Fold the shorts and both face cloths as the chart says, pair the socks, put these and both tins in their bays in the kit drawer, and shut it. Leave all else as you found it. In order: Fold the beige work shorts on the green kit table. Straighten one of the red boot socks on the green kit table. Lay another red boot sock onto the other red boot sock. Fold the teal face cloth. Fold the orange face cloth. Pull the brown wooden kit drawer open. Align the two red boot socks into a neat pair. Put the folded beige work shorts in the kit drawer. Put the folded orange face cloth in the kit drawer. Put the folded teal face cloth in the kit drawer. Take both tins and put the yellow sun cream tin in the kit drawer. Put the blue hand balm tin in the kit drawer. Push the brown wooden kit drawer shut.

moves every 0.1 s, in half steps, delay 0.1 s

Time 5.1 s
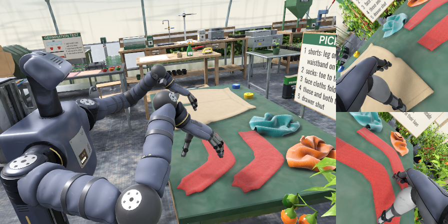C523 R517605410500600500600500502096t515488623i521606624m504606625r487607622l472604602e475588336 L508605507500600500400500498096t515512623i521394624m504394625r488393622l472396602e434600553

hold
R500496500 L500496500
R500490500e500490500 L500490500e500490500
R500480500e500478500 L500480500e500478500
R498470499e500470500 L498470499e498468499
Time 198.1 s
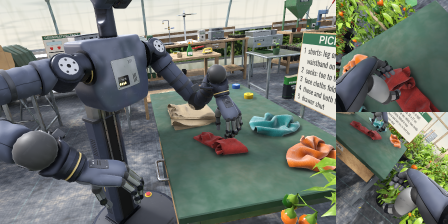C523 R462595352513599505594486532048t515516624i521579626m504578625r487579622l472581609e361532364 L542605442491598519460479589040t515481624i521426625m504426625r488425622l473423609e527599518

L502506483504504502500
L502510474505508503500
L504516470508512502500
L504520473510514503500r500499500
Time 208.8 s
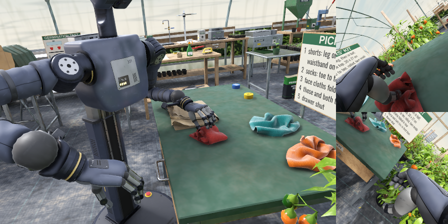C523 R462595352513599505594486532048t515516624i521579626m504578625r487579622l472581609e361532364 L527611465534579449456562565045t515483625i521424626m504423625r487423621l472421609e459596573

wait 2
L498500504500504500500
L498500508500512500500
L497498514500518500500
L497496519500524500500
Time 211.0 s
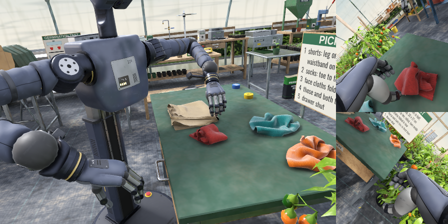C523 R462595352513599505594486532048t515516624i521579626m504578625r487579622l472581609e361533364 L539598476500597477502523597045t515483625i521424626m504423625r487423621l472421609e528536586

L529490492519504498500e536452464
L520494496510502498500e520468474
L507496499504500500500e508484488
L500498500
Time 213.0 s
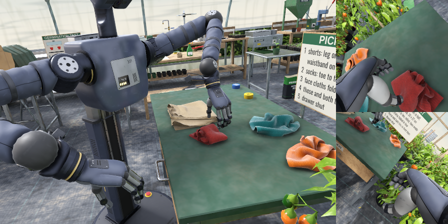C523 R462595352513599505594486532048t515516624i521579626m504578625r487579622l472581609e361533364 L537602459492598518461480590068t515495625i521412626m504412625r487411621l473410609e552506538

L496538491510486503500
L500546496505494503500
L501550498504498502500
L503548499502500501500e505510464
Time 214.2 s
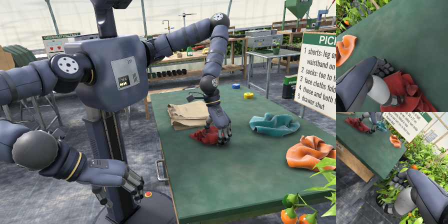C523 R462595352513599505594486532048t515516624i521579626m504578625r487579622l472581609e361533364 L536618457486596525452471583068t515495625i521412626m504412625r487411621l473410609e555510519

L498502504t500495500i500504500m500505500r500505500l500505500
L497504505502500501500i500504500m500505500r500505500l499505500
L496504507502500501500t500496500i500505500m500505500r500505500l499505500
L496504507t500496500i500505500m500505500r500505500l500505500
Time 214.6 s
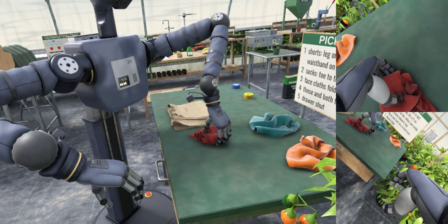C523 R462595352513599505594486532048t515516624i521579626m504578625r487579622l472581609e361533364 L535619457485595526452470583060t515491625i521415625m504417625r487416621l473416609e555510519

L496504507502500501500t499496500i500505500m500505500r500505500l500505500
L496502507504500502500t499496500i500505500m500505500r500505500l500505500
L496502507t500496500i500505500m500505500r500505500l500505500
L497502505t500496500i500505500m500505500r500505500l500505500
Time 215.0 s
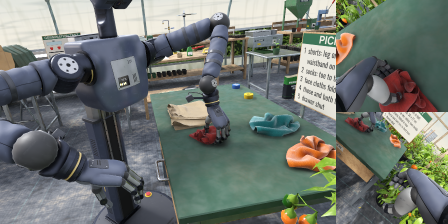C523 R462595352513599505594486532048t515516624i521579626m504578625r487579622l472581609e361533364 L534619459484595527452468582050t515487625i521422625m504423625r487423622l473423609e555510519

L497502505502500501500t500495500i500505500m500505500r500505500l500505500
L497502505t500495500i500505500m500505500r500505500l500505500
L497502505t500495500i500505500m500505500r500505500l500505500
L496502507t500495500i500505500m500505500r500505500l500505500
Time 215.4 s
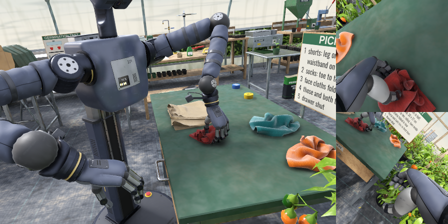C523 R462595352513599505594486532048t515516624i521579626m504578625r487579622l472581609e361533364 L534619460484595528453468582039t515483625i521428625m504429625r487429622l473429609e555509519

L496502507502500501500t500495500i500505500m500505500r500505500l500505500
L497502505t500494500i500505500m500505500r500505500l500505500
L497502505t500494500i500506500m500505500r500505500l500505500
L497502505t499494500i500506500m500505500r500505500l500505500
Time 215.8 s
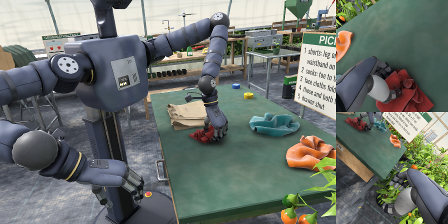C523 R462595352513599505594486532048t515516624i521579626m504578625r487579622l472581609e361533364 L533619461484594529453467582029t515478625i521434626m504435625r487435622l473435609e555509519

L497502505t499493500i500506500m500505500r500505500l500505500
L496502507t500492500i500507500m500506500r500505500l500505500
L496502507t500491499i500507499m500506499r500506500l500505500
L496502507502500501500t500496499i500508499m500506499r500506500l500505500
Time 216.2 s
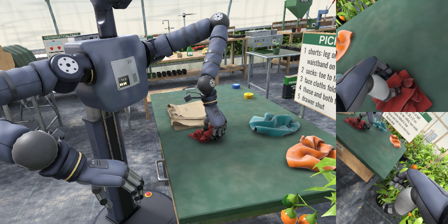C523 R462595352513599505594486532048t515516624i521579626m504578625r487579622l472581609e361533364 L532619462484594529453467582020t515475626i521439626m504440626r487441622l473441609e555510520

L497502505i500508499m500506499r500506500l500505500
L498502504i500507499m500506500r500506500l500505500
Li500508499m500506500r500506499l500505500
Li500507498m500506499r501506499l500504500
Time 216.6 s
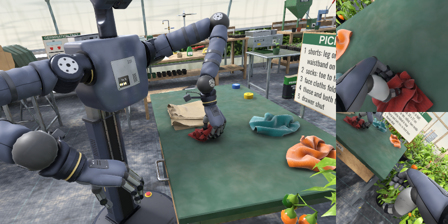C523 R462595352513599505594486532048t515516624i521579626m504578625r487579622l472581609e361533364 L532619463483594530453466581017t515477625i521445626m504446626r487448622l472448609e555509521

Li500508498m500507499
Lt501488498i499505498m501503498
Lt501482497i499506498m501503498
Lt501478495i499508497m501504497
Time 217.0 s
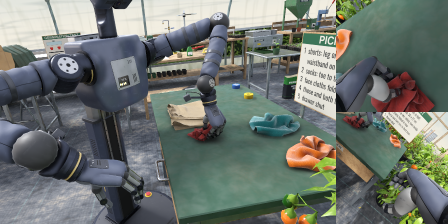C523 R462595352513599505594486532048t515516624i521579626m504578625r487579622l472581609e361533364 L532619463483594530453466581013t515478625i521450625m504449626r488452622l472451609e555509521

hold
Lt501479495i499507497m500505498
hold
hold
hold
Lm501505498
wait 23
L501494503496502498500
L502482505491504496500
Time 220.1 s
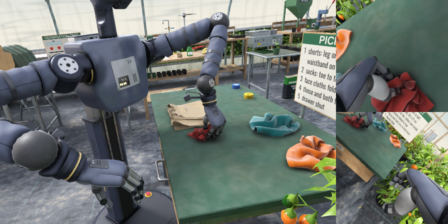C523 R462595352513599505594486532048t515516624i521579626m504578625r487579622l472581609e361533364 L532619463483594530453465581010t515476625i521451625m504450626r488452622l472451609e555509521

L505470512486506493500
L508460515482508491500i500507497
L510454516482510491500
L513452515481514493500t501479495
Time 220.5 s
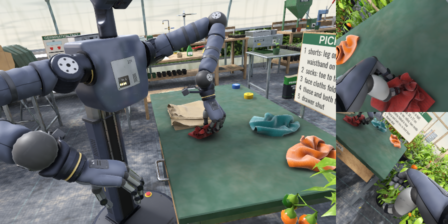C523 R462595352513599505594486532048t515516624i521579626m504578625r487579622l472581609e361533364 L533613465489597522455476586010t515475625i521451625m504450626r488452622l472451609e554508531

L517450515483518494500
L521450517487520494500
L526450515488522496500m500506497
L526450511488524496500
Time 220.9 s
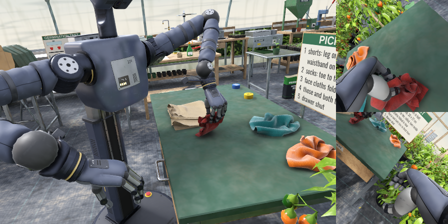C523 R462595352513599505594486532048t515516624i521579626m504578625r487579622l472581609e361533364 L537603468496599510465489593009t515475625i522452625m504450626r488452622l472451609e548503548

L525452508490522497500
L524458505492520498500
L519468503494514499500
L513476500495510497500
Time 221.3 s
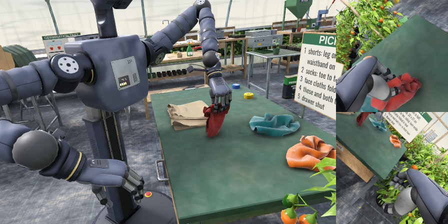C523 R462595352513599505594486532048t515516624i521579626m504578625r487579622l472581609e361533364 L543592470499600502482497598009t516475625i522452625m504450626r488452622l472451609e539489551

L508488502
L504496502
hold
hold
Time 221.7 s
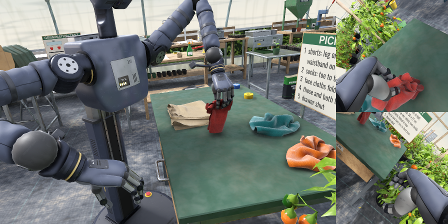C523 R462595352513599505594486532048t515516624i521579626m504578625r487579622l472581609e361533364 L545589470500600500486500599009t516475626i522452625m504450626r488452622l472451609e535481546

hold
hold
hold
hold
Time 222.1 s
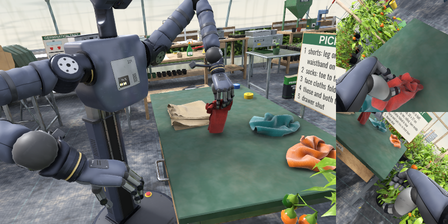C523 R462595352513599505594486532048t515516624i521579626m504578625r487579622l472581609e361533364 L545589470501600500486500599009t516475626i522452625m504450626r488452622l472451609e535481546

hold
hold
hold
hold
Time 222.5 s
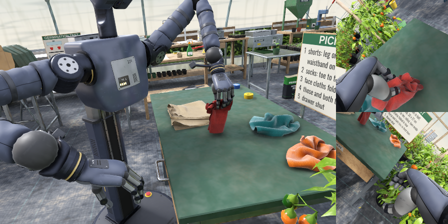C523 R462595352513599505594486532048t515516624i521579626m504578625r487579622l472581609e361533364 L545589470500600500486500599009t516475626i522452625m504450626r488452622l472451609e535481546

hold
hold
hold
hold
hold
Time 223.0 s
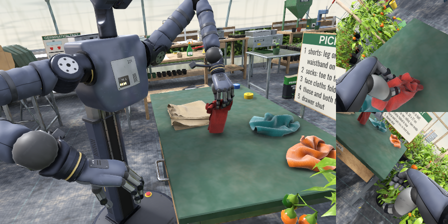C523 R462595352513599505594486532048t515516624i521579626m504578625r487579622l472581609e361533364 L545589470500600500486500599009t516475626i522452625m504450626r488452622l472451609e535481546

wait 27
L501494507499504502500
L506482514497506501500
L511470523496508498500e461456485
L512464533494510499500e460466509
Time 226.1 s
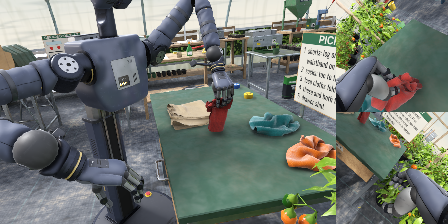C523 R462595352513599505594486532048t515516624i521579626m504578625r487579622l472581609e361533364 L545587472500600499488501599009t516475626i522452625m504450626r488452622l472451609e532476541

L515462546493512501500e460470518
L518462549496512500500e462478523
L517466547497512501500e467484526
L515472541497512501500e473490522
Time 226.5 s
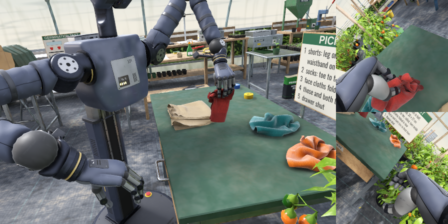C523 R462595352513599505594486532048t515516624i521579626m504578625r487579622l472581609e361533364 L549579480500600495496505600009t516475626i522451625m504450626r488452622l472451609e523469545

L512480533498508499500e480494517
L510488525500506500500e487498513
L504494513e495500506
Le497498501
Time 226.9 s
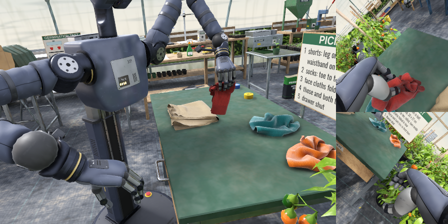C523 R462595352513599505594486532048t515516624i521579626m504578625r487579622l472581609e361533364 L551574488500600493503507600009t516475626i522451625m504450626r488452622l472451609e518468550

L500500500
hold
hold
hold
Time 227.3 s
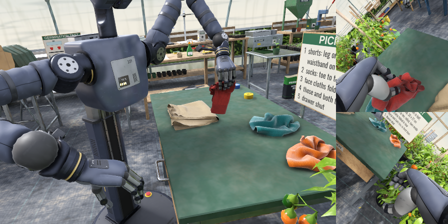C523 R462595352513599505594486532048t515516624i521579626m504578625r487579622l472581609e361533364 L551574488500600493503507600009t516475626i522451625m504450626r488452622l472451609e518468550

hold
hold
hold
hold
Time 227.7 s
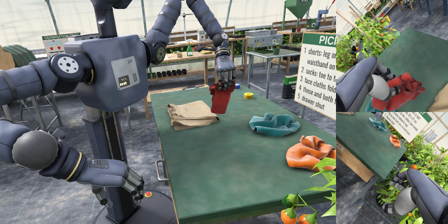C523 R462595352513599505594486532048t515516624i521579626m504578625r487579622l472581609e361533364 L551574488500600493503507600009t516475626i522451625m504450626r488452622l472451609e518468550

hold
hold
hold
hold
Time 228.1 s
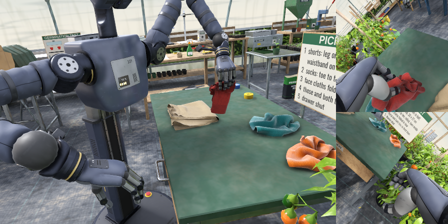C523 R462595352513599505594486532048t515516624i521579626m504578625r487579622l472581609e361533364 L551574488500600493503507600009t516475626i522451625m504450626r488452622l472451609e518468550

hold
hold
hold
hold
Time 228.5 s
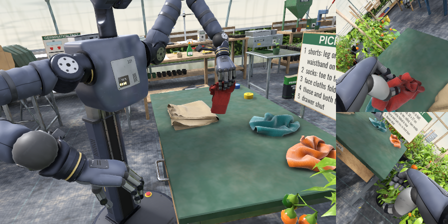C523 R462595352513599505594486532048t515516624i521579626m504578625r487579622l472581609e361533364 L551574488500600493503507600009t516475626i522451625m504450626r488452622l472451609e518468550

hold
hold
hold
hold
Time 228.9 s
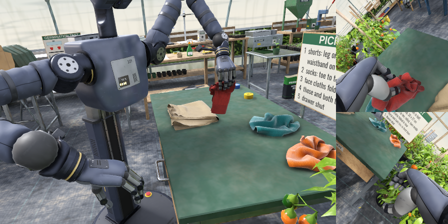C523 R462595352513599505594486532048t515516624i521579626m504578625r487579622l472581609e361533364 L551574488500600493503507600009t516474626i522451625m504450626r488452622l472451609e518468550

hold
hold
hold
hold
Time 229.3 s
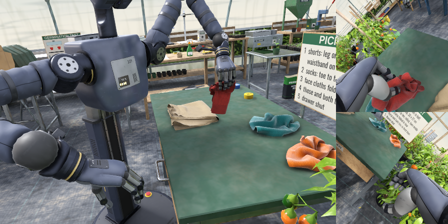C523 R462595352513599505594486532048t515516624i521579626m504578625r487579622l472581609e361533364 L551574488500600493503507600009t516474626i522451625m504450626r488452622l472451609e518468550

hold
hold
Li498508497
hold
hold
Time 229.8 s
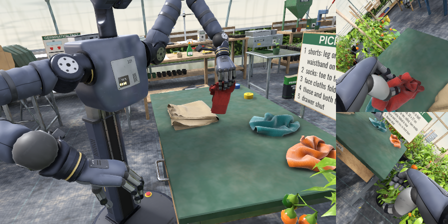C523 R462595352513599505594486532048t515516624i521579626m504578625r487579622l472581609e361533364 L551574488500600493503507600009t516474626i522451625m504450626r488452622l472451609e518468550

hold
hold
hold
hold
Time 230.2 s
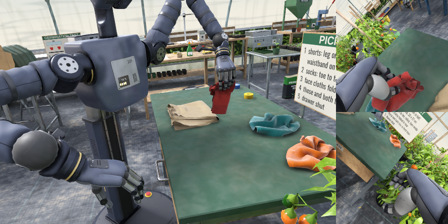C523 R462595352513599505594486532048t515516624i521579626m504578625r487579622l472581609e361533364 L551574488500600493503507600009t516474625i521450626m504450626r488452622l472451609e518468550

Le502510519
Le504522540
Le505528547
Le505530547
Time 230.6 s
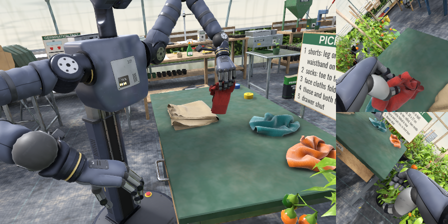C523 R462595352513599505594486532048t515516624i521579626m504578625r487579622l472581609e361533364 L551574488500600493503507600009t516474625i521450626m504450626r488452622l472451609e518471554

Le504530545
L501498498e504532540
Le505532538
Le504534538
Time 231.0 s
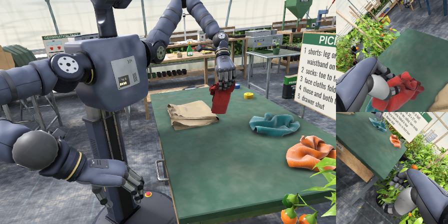C523 R462595352513599505594486532048t515516624i521579626m504578625r487579622l472581609e361533364 L551574488500600493503507600009t516474625i521450626m504450626r488452622l472451609e519477564

Le504538538
Le504540536
Le506542537
Le506546537
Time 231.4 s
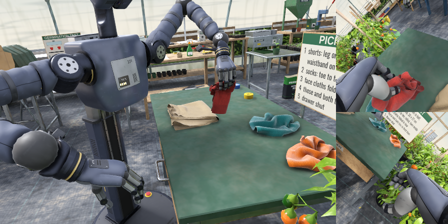C523 R462595352513599505594486532048t515516624i521579626m504578625r487579622l472581609e361533364 L552574488500600493503507600009t516474625i521450626m504450626r488452622l472451609e520486572

Le506552537
Le507560535
Le505562534
Le506568532
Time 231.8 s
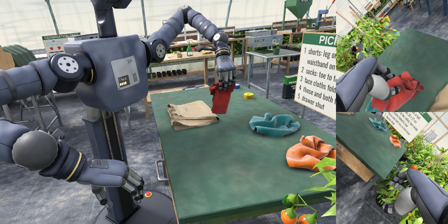C523 R462595352513599505594486532048t515516624i521579626m504578625r487579622l472581609e361533364 L552574488500600493503507600009t516474625i521450626m504450626r488452622l472451609e522497580

Le507576530
Le508576524
Le506572519
Le504562513
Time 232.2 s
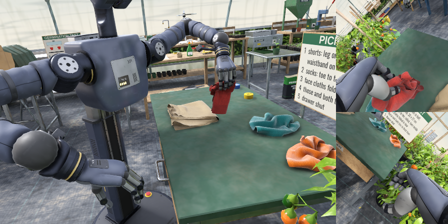C523 R462595352513599505594486532048t515516624i521579626m504578625r487579622l472581609e361533364 L552574488500600493503507600009t516474625i521450626m504450626r488452622l472451609e523513586

Le503548508
Le504540506
hold
hold
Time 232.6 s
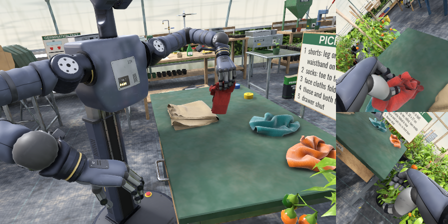C523 R462595352513599505594486532048t515516624i521579626m504578625r487579622l472581609e361533364 L552574488499600493503507600009t516474625i521450626m504450626r488452622l472451609e524525588

hold
hold
hold
hold
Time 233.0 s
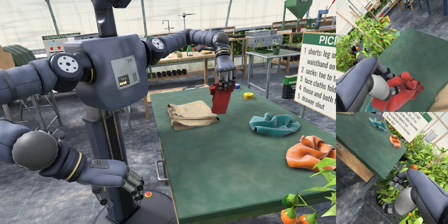C523 R462595352513599505594486532048t515516624i521579626m504578625r487579622l472581609e361532364 L552574488500600493503507600009t516474625i521450626m504450626r488452622l472451609e525525588

hold
hold
hold
hold
hold
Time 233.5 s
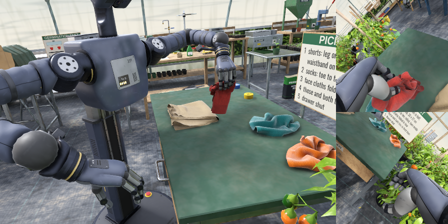C523 R462595352513599505594486532048t515516624i521579626m504578625r487579622l472581609e361532364 L552574488500600493503507600009t516474625i521450626m504450626r488452622l472451609e525525588

hold
L499502488498504499500
L499504475498508499500
L498506459499514502500
L496510446499518502500
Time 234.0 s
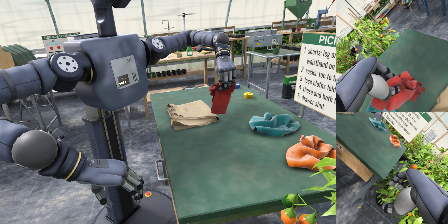C523 R462595352513599505594486532048t515516624i521579626m504578625r487579622l472581609e361532364 L551574486500600492506508600009t516474625i521450626m504450626r488452622l472451609e527529587

L494512436498520499500
L491512433498522499500
L489512432497524501500
L488512434496522500500
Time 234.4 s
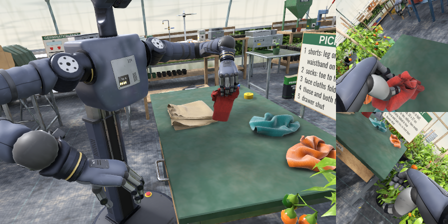C523 R462595352513599505594486532048t515516624i521579626m504578625r487579622l472581609e361532364 L550577472498600492521509597009t517473625i521450626m504450626r488452622l472451609e539547574

L488512434496518500500
L486514435498516499500e530534430
L483514436498512499500
L481514435497510501500
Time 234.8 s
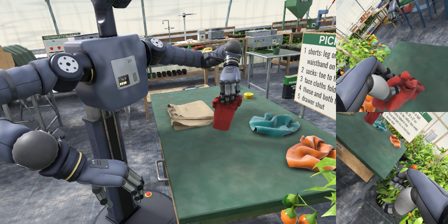C523 R462595352513599505594486532048t515516624i521579626m504578625r487579622l472581609e361532364 L547580458496599490536511593008t517473625i521450626m504450626r488452622l472451609e546557558

L479516436497508501500
L476516436497508501500
L475516438497510501500
L475516438498510499500
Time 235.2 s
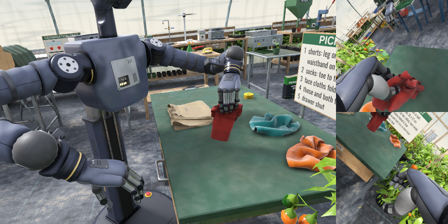C523 R462595352513599505594486532048t515516624i521579626m504578625r487579622l472581609e361533364 L543584443495599489542512590008t517473625i521450626m504450626r488452622l472451609e550563544

L473518437498508499500
L472520439497508501500
L473518442497508501500
L471520441497506501500
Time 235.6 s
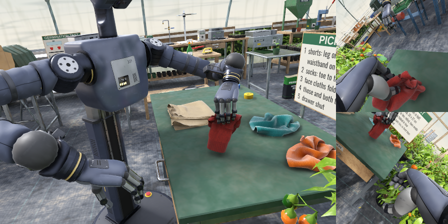C523 R462595352513599505594486532048t515516624i521579626m504578625r487579622l472581609e361533364 L537588429494599488548513587008t517473625i521450626m504450626r488452622l472451609e551567529

L471520443496504503500
L471522443496502503500
L468524444495502502500
L467524445495504502500
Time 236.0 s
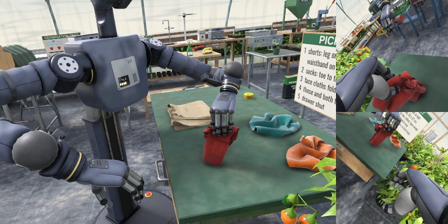C523 R462595352513599505594486532048t515516624i521579626m504578625r487579622l472581609e361533364 L531592416492599487551516585008t517473625i521450626m504450626r488452622l472451609e550571517

L467524445
L467524445496502503500
L467524445494502504500
L466526447495502502500
